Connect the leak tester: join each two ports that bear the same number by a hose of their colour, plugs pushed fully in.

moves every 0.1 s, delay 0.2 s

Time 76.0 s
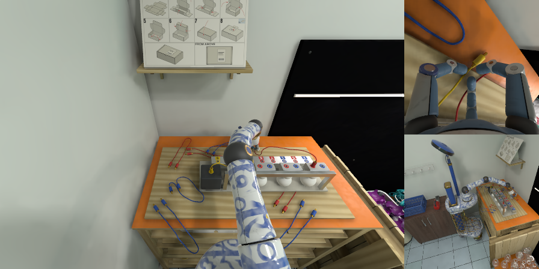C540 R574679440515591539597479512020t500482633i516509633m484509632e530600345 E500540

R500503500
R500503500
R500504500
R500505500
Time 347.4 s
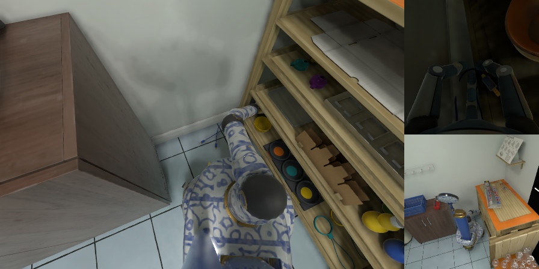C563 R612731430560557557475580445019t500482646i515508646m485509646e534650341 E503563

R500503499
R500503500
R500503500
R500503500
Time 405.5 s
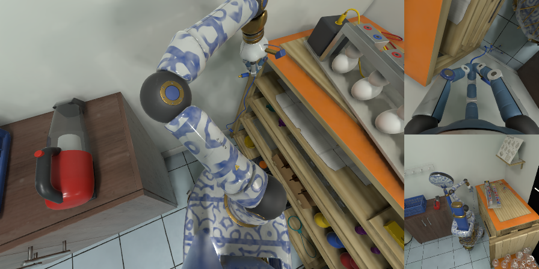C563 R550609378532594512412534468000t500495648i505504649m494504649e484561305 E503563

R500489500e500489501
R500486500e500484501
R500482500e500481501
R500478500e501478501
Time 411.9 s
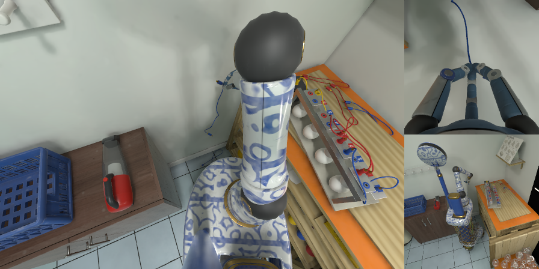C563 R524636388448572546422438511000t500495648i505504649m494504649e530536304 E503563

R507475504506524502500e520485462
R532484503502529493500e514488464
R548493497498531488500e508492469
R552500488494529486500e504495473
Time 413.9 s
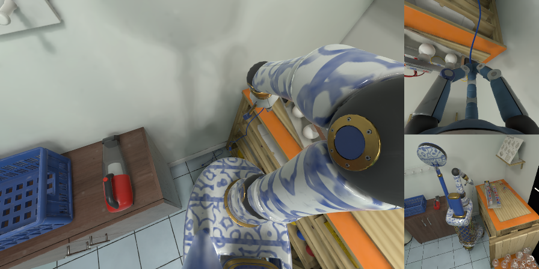C563 R562628354539585535465479591000t500495648i505504649m494504649e539526266 E503563

hold
E493499
E473495
E442488
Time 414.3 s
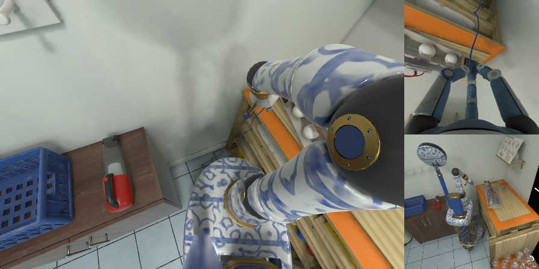C563 R562628354539585535465479591000t500495648i505504649m494504649e539526266 E503563

E409481
E380475
E361471
E352469
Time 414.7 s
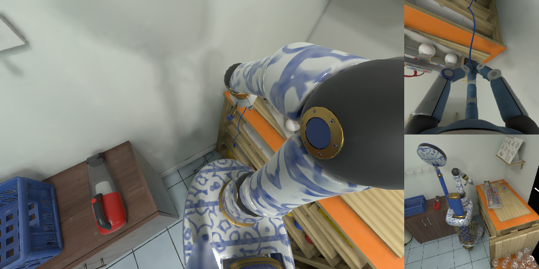C559 R529628365528585544442479579000t500495648i505504649m494504649e530527274 E488560

E356470
E372474
E397479
E431486
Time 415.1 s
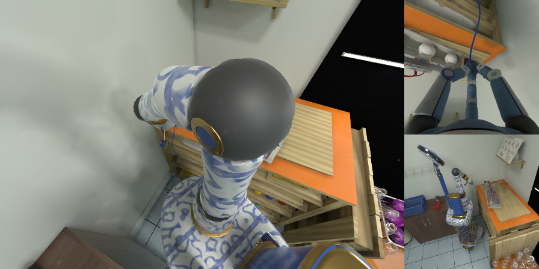C552 R449630355497585552407479530000t500495648i505504649m494504649e503529282 E452552

hold
hold
hold
hold
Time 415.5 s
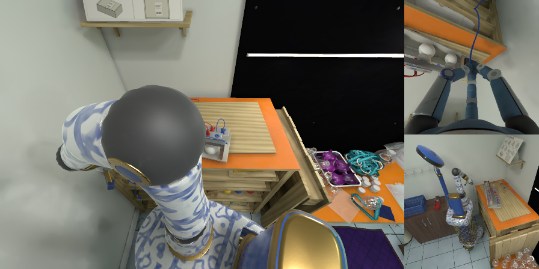C549 R416631334482585549402479501000t500495648i505504649m494504649e489530280 E435549

hold
hold
hold
hold
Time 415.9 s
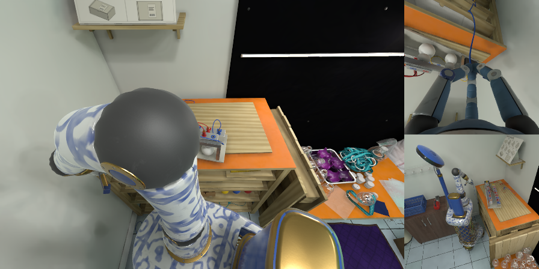C548 R415631333481585549402479500000t500495648i505504649m494504649e488530280 E434549

hold
hold
hold
hold
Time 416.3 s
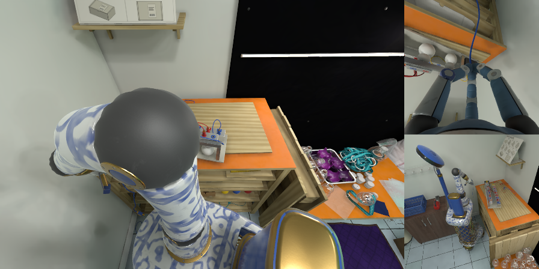C548 R415631333481585549402479500000t500495648i505504649m494504649e488530280 E434549

hold
hold
hold
hold
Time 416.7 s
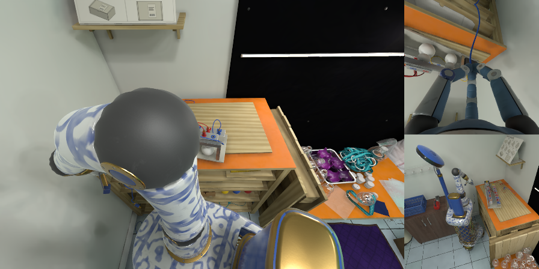C548 R415631333481585549402479500000t500495648i505504649m494504649e488530280 E434549

hold
hold
hold
hold
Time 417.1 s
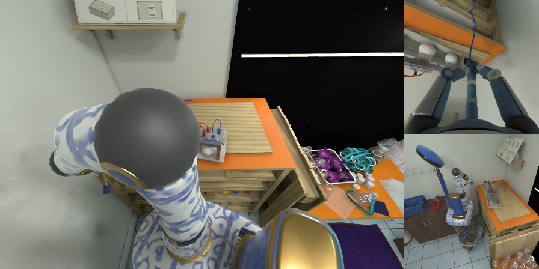C548 R415631333481585549402479500000t500495648i505504649m494504649e488530280 E434549

hold
hold
hold
hold
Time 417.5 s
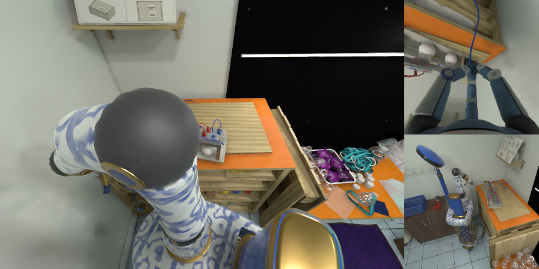C548 R415631333481585549402479500000t500495648i505504649m494504649e488530280 E434549

hold
hold
hold
hold
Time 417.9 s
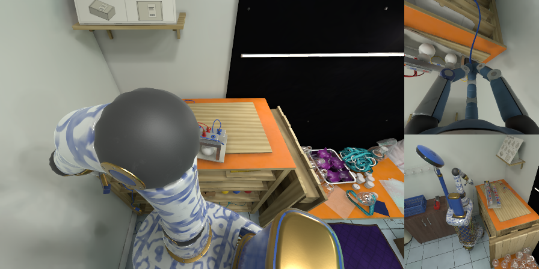C548 R415631333481585549402479500000t500495648i505504649m494504649e488530280 E434549

hold
hold
hold
hold
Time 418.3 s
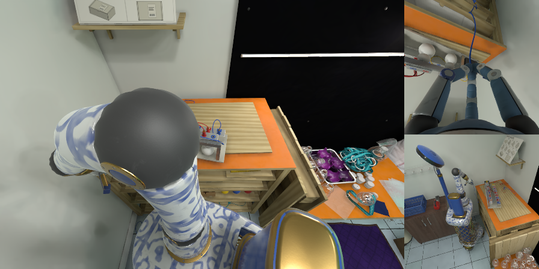C548 R415631333481585549402479500000t500495648i505504649m494504649e488530280 E434549

hold
hold
hold
hold
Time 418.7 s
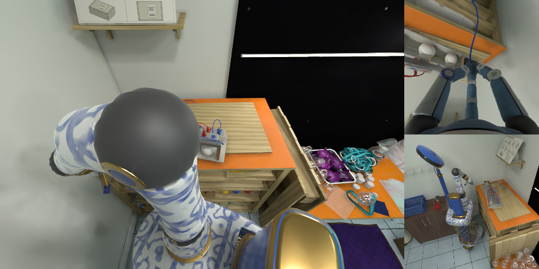C548 R415631333481585549402479500000t500495648i505504649m494504649e488530280 E434549

hold
hold
hold
hold
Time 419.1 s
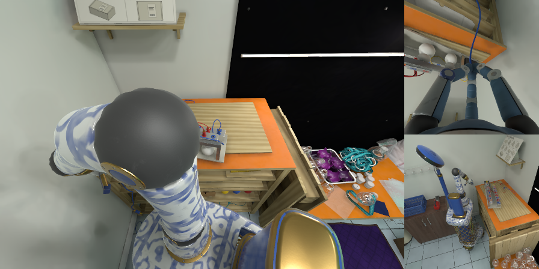C548 R415631333481585549402479500000t500495648i505504649m494504649e488530280 E434549

hold
hold
hold
hold
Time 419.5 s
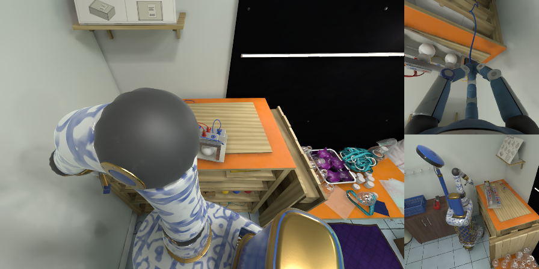C548 R415631333481585549402479500000t500495648i505504649m494504649e488530280 E434549

hold
hold
hold
hold
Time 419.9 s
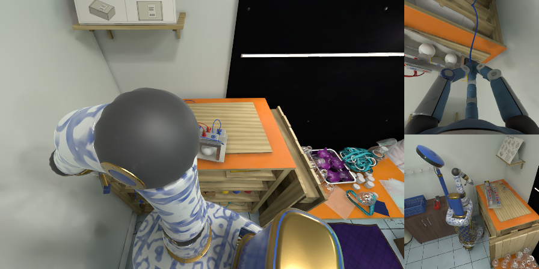C548 R415631333481585549402479500000t500495648i505504649m494504649e488530280 E434549

hold
hold
hold
hold
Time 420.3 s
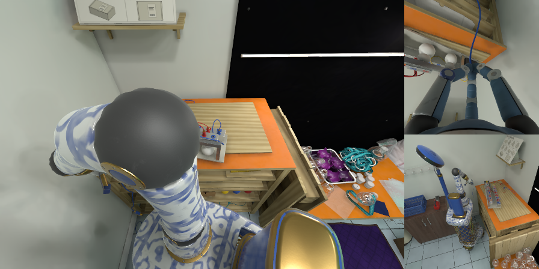C548 R415631333481585549402479500000t500495648i505504649m494504649e488530280 E434549

hold
hold
hold
hold
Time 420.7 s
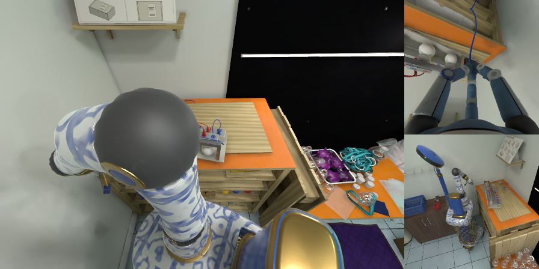C548 R415631333481585549402479500000t500495648i505504649m494504649e488530280 E434549

R501492499498501500500
R503483497495501499500
R504472494492501497500
R505464492489500496500
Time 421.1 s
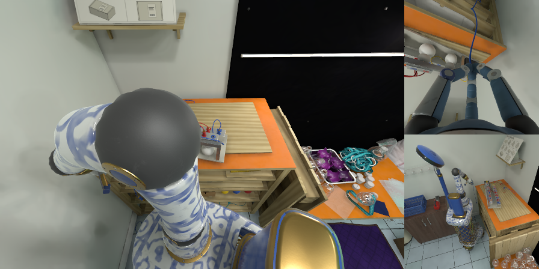C548 R415629332482586547402479501000t500495648i505504649m494504649e491530278 E434549

R506459490487500496500
R507457490487500496500
R507457489489500497500
R507457489491500498500
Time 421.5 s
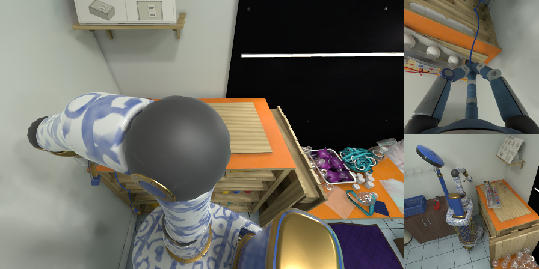C548 R418613328487594532401485505000t500495648i505504649m494504649e498530277 E434549

R509458488493501500500
R510459488495501502500
R512460487498500504500
R513460486501500505500
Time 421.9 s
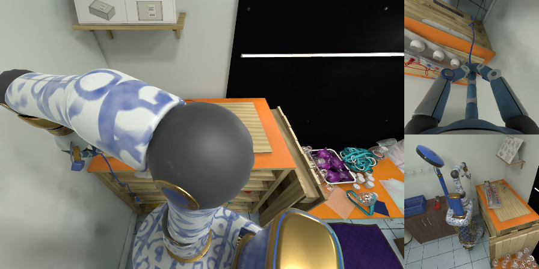C548 R421595323488597520401486507000t500495648i505504649m494504649e503531274 E434549

R513460485502500507500
R513460485503500508500
R513461485503500508500
R513461485503501508500
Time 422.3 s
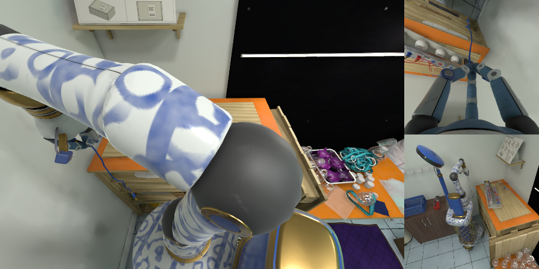C548 R427577316478595521403477506000t500495648i505504649m494504649e514535270 E434549

R513461485503501508500
R514461485503500508500
R513461485503500508500
R513461485503500508500
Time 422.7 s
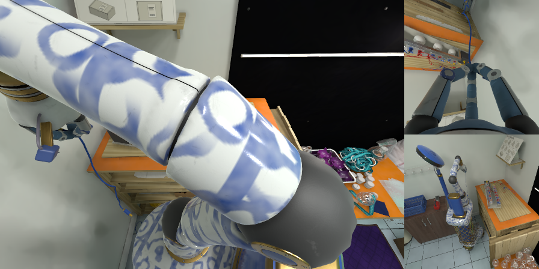C548 R432560310467591526407464505000t500495648i505504649m494504649e522538266 E434549

R513462485503500508500
R512464486503500507500
R509472489502500506500
R505482493501500504500
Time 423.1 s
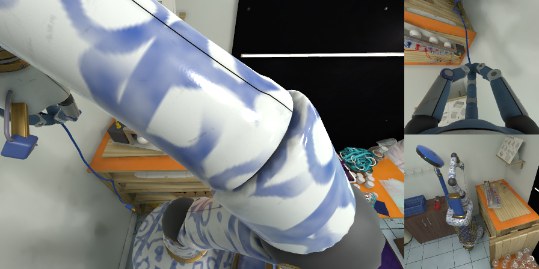C548 R438543303456584530412453503000t500495648i505504649m494504649e526540264 E434549

R503491497
hold
hold
hold
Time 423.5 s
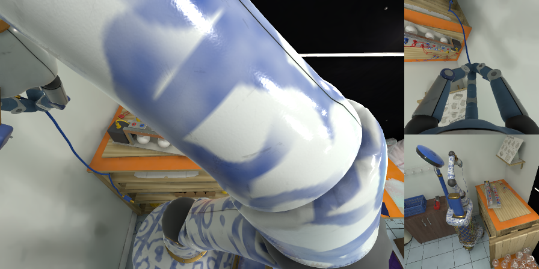C548 R440536301452582532414449503000t500495648i505504649m494504649e526541263 E434549

hold
hold
hold
hold
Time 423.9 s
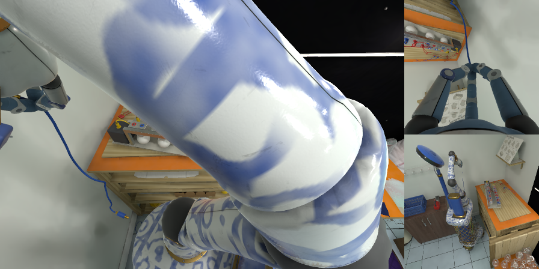C548 R440536301452582532414449503000t500495648i505504649m494504649e526541263 E434549

hold
hold
E502500
E518499
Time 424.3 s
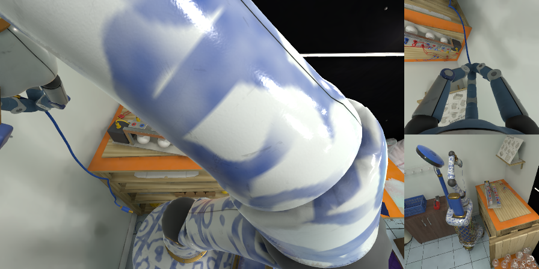C548 R440536301452582531414449503000t500495648i505504649m494504649e526541263 E434549

E546498
E580496
E611495
E633494
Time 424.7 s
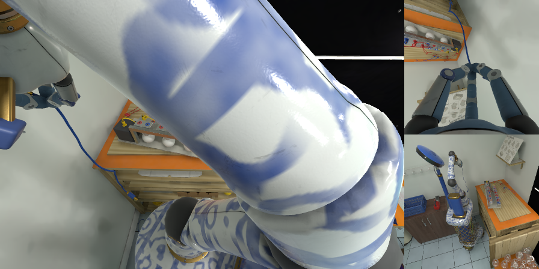C548 R448536307456582537415449512000t500495648i505504649m494504649e529541260 E440548

E643493
E639493
E624494
E596496
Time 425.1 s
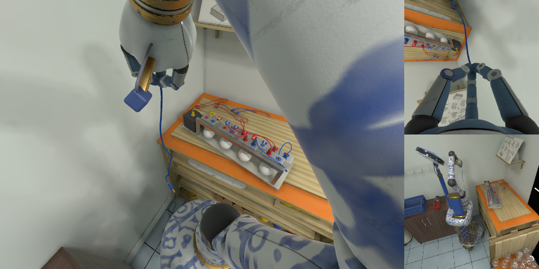C547 R495536324482582555435449555000t500495648i505504649m494504649e539541241 E473547

E561497
hold
hold
hold
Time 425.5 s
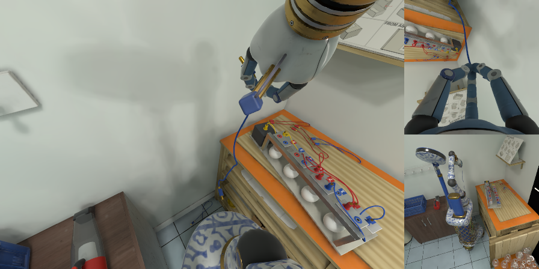C545 R531537319505582557461449577000t500495648i505504649m494504649e539542225 E496546

hold
hold
hold
hold
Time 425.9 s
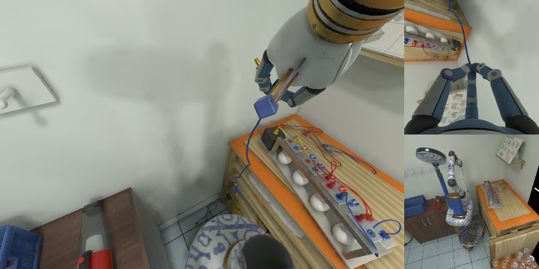C545 R533537318506582557463449578000t500495648i505504649m494504649e538542224 E497546

hold
hold
hold
B500500498
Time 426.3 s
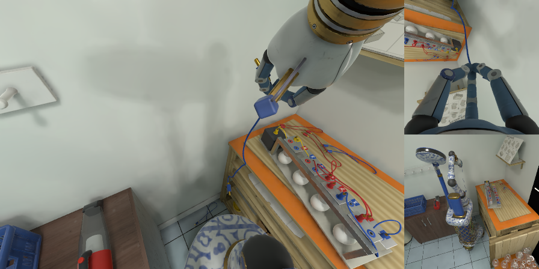C545 R533537318506582557463449578000t500495648i505504649m494504649e538542224 E497546

B500499493
B500498485
B500498476
B500497467
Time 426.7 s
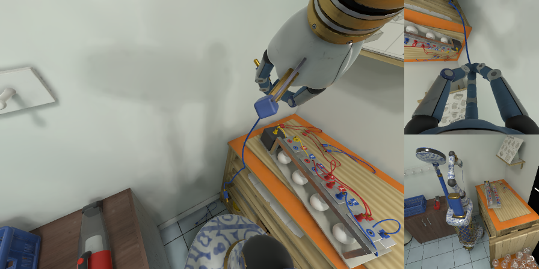C545 R533537318506582557463449578000t500495648i505504649m494504649e538542224 E497546

B500496459
B501495451
B501495444
B500494439
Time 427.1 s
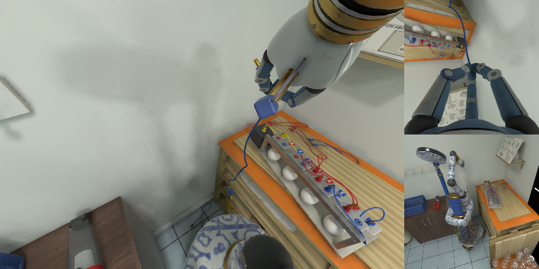C545 R533537318506582557463449578000t500495648i505504649m494504649e538542224 E497546

B500493433
B500493429
B500493426
B500492422
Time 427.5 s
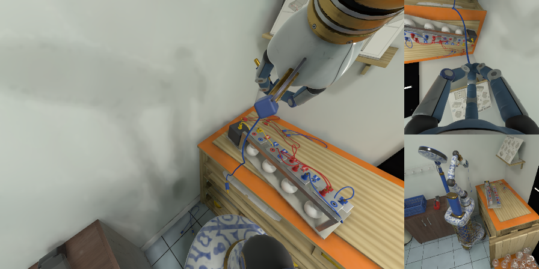C545 R533537318506582557463449578000t500495648i505504649m494504649e538542224 E497546

B501492419
B500492419
B500492419
B500492420
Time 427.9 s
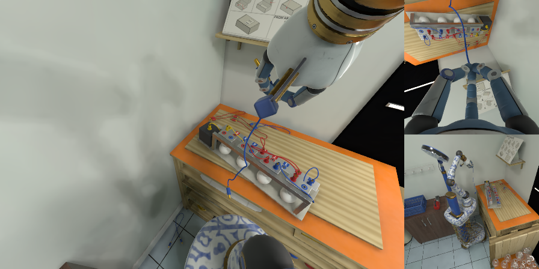C545 R533537318506582557463449578000t500495648i505504649m494504649e538542224 E497546

B500493422
B500493425
B501493429
B501493434
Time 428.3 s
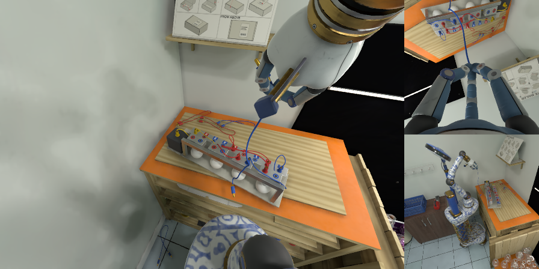C545 R533537318506582557463449578000t500495648i505504649m494504649e538542224 E497546

B500494438
B500495444
B500495451
B500496459
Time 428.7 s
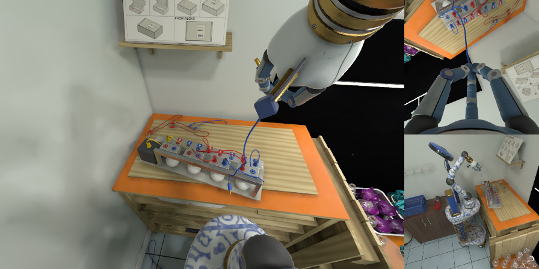C545 R533537318506582557463449578000t500495648i505504649m494504649e538542224 E497546

B500497467
B500498476
B500498485
B500499493
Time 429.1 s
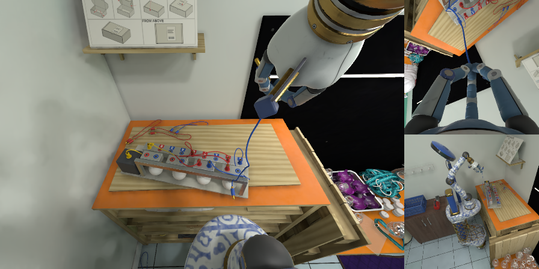C545 R533537318506582557463449578000t500495648i505504649m494504649e538542224 E497546

hold
hold
hold
hold
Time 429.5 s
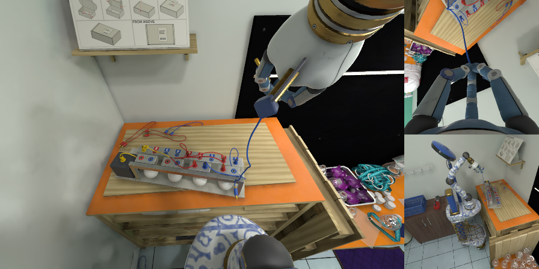C545 R533537318506582557463449578000t500495648i505504649m494504649e538542224 E497546

hold
hold
hold
hold
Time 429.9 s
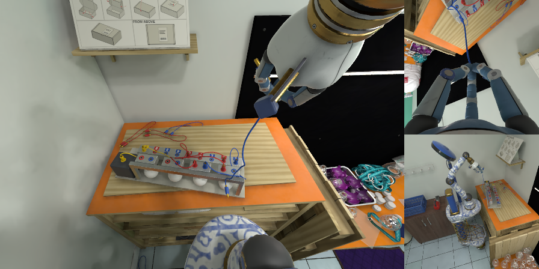C545 R533537318506582557463449578000t500495648i505504649m494504649e538542224 E497546

hold
hold
hold
hold
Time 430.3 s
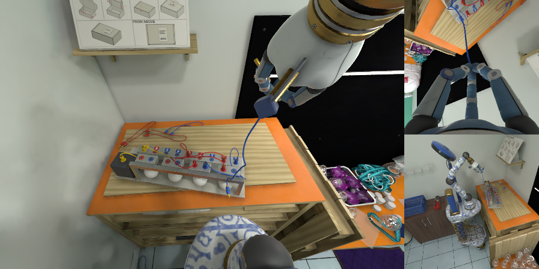C545 R533537318506582557463449578000t500495648i505504649m494504649e538542224 E497546

hold
hold
hold
hold
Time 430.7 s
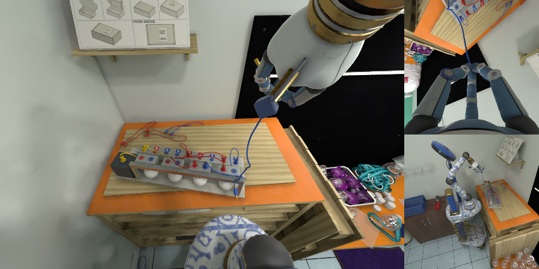C545 R533537318506582557463449578000t500495648i505504649m494504649e538542224 E497546

hold
hold
hold
hold
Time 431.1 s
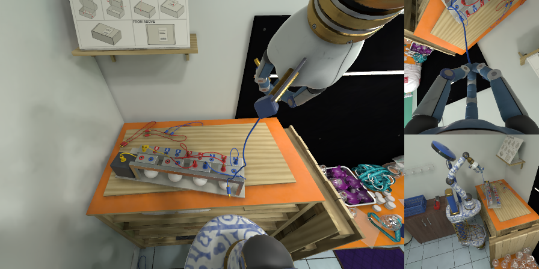C545 R533537318506582557463449578000t500495648i505504649m494504649e538542224 E497546

hold
hold
hold
hold
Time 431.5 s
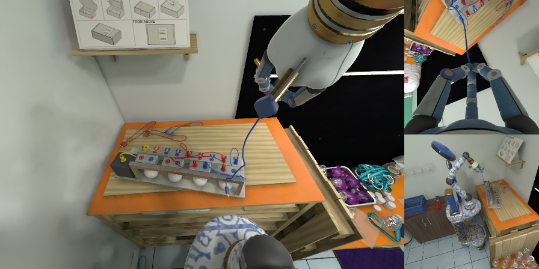C545 R533537318506582557463449578000t500495648i505504649m494504649e538542224 E497546

hold
hold
hold
hold
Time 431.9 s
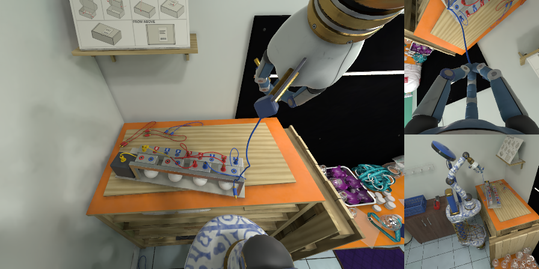C545 R533537318506582557463449578000t500495648i505504649m494504649e538542224 E497546

hold
hold
hold
hold
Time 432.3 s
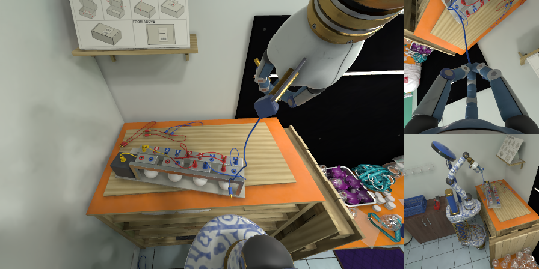C545 R533537318506582557463449578000t500495648i505504649m494504649e538542224 E497546

hold
hold
hold
hold
